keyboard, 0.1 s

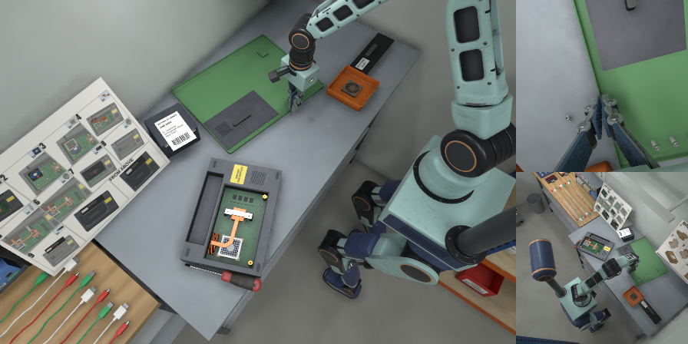R 118 859 670, 0 100 -1, -66 1 75, 2. Base. Camera 884, 0 89 45, 100 0 0

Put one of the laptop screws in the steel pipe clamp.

> d1 w1 x2
